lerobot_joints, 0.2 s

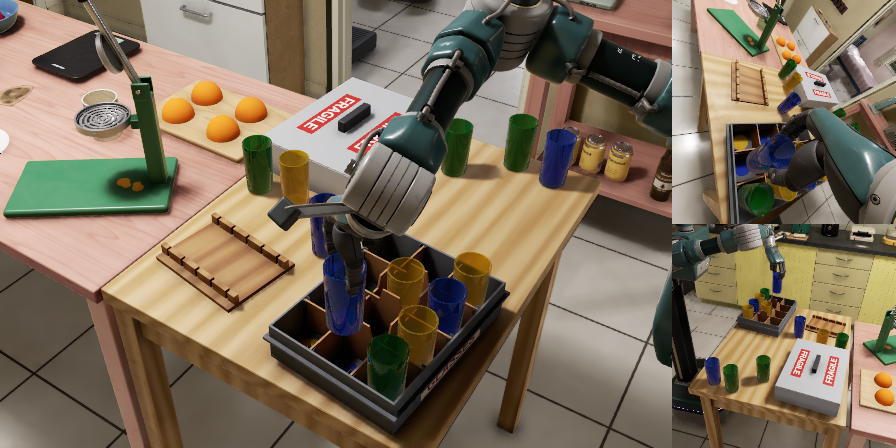R joints 109 -5 -98 93 85 -109 139, 459 133 207, 0 0 -100, 69 -72 0, 45, tips 15 15 124, 23 76 126, 6 75 126, -11 43 56, -22 42 51. Torso joints 627. Camera 130 726 832, 39 -67 -63, -87 -50 0
{"j1.pos": 108.8, "j2.pos": -4.7, "j3.pos": -98.1, "j4.pos": 93.1, "j5.pos": 84.9, "j6.pos": -108.8, "j7.pos": 139.3, "grip.pos": 47, "thumb_x.pos": 15.3, "thumb_y.pos": 15.4, "thumb_z.pos": 124.3, "index_x.pos": 23.5, "index_y.pos": 76.0, "index_z.pos": 125.5, "middle_x.pos": 6.0, "middle_y.pos": 75.0, "middle_z.pos": 125.6, "ring_x.pos": -10.6, "ring_y.pos": 42.6, "ring_z.pos": 56.0, "little_x.pos": -22.1, "little_y.pos": 41.8, "little_z.pos": 51.2, "t1.pos": 626.8}

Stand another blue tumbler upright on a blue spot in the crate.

{"j1.pos": 105.2, "j2.pos": -5.2, "j3.pos": -99.4, "j4.pos": 93.5, "j5.pos": 82.3, "j6.pos": -108.8, "j7.pos": 141.2, "grip.pos": 31, "thumb_x.pos": 16.1, "thumb_y.pos": 29.3, "thumb_z.pos": 122.3, "index_x.pos": 22.6, "index_y.pos": 68.4, "index_z.pos": 124.5, "middle_x.pos": 6.0, "middle_y.pos": 67.8, "middle_z.pos": 123.3, "ring_x.pos": -10.8, "ring_y.pos": 42.8, "ring_z.pos": 55.6, "little_x.pos": -21.3, "little_y.pos": 40.9, "little_z.pos": 51.9, "t1.pos": 626.5}
